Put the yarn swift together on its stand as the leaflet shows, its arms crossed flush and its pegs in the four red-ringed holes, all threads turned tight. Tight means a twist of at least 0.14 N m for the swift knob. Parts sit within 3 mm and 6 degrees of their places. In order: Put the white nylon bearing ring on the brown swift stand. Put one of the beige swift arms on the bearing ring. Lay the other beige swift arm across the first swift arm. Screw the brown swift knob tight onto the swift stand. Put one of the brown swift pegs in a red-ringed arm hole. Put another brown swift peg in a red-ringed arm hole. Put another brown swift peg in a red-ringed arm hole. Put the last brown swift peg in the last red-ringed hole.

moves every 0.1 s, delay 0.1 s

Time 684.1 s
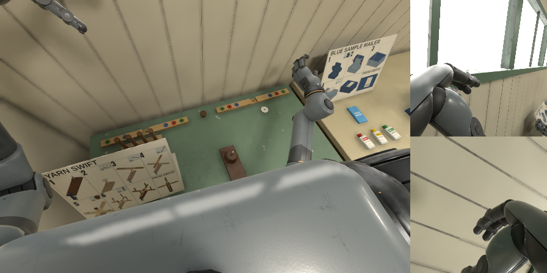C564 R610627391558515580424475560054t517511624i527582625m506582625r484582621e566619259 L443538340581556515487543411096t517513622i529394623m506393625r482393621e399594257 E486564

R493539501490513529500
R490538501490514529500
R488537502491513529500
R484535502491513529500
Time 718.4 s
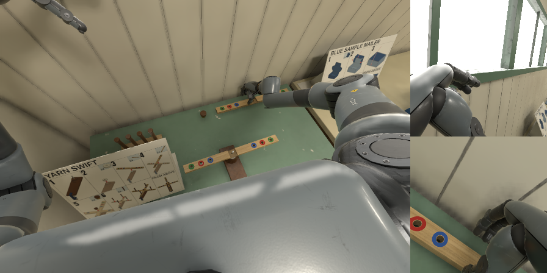C564 R560682400500600500468500595048t517514624i526578625m506579625r485579621e587576312 L443538340581556515487543411096t517513622i529394623m506393625r482393621e399594257 E486564

R500501500
R500501499
R500501499
hold
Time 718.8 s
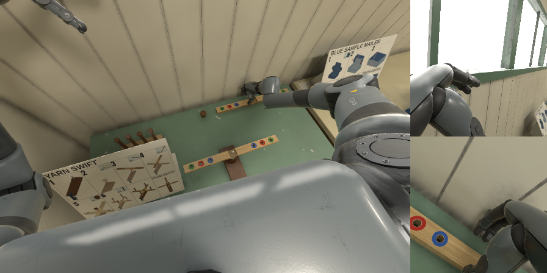C564 R561682399500600500468500595048t517514624i526578625m506579625r485579621e587576311 L443538340581556515487543411096t517513622i529394623m506393625r482393621e399594257 E486564

hold
hold
R500510501
R500520502
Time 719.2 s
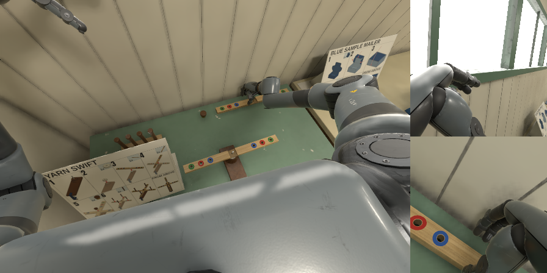C564 R561683400500600500468500595048t517514624i526578625m506579625r485579621e586578312 L443538340581556515487543411096t517513622i529394623m506393625r482393621e399594257 E486564

R500524501
R500520501
R500512500
hold
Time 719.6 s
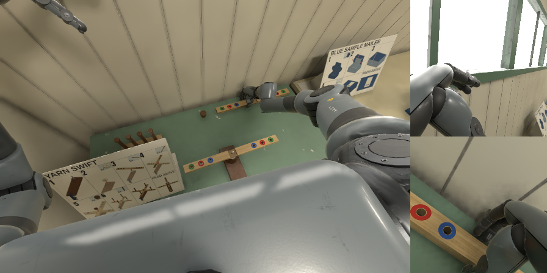C564 R561692400500600500468500595048t517514624i526578625m506579625r485579621e578585311 L443538340581556515487543411096t517513622i529394623m506393625r482393621e399594257 E486564

R501500500
hold
Rt500503500i500497500m500497500r500497500
Rt500509500i499492500m500491500r501492500
